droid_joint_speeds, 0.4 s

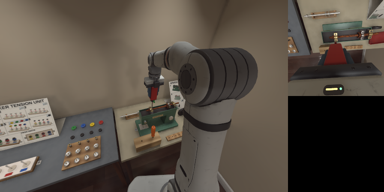R joints -8 12 97 0 70 -9, 538 67 368, 1 0 -100, 28 -96 0, 42. Torso joints 482. Base. Camera 8 146 767, 79 -3 -61, -4 -100 0

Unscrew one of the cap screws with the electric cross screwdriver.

[-0.01, -0.02, -0.07, 0.00, 0.09, 0.01, 0.73, 0.000, 0.000, 0.000, 0.000]
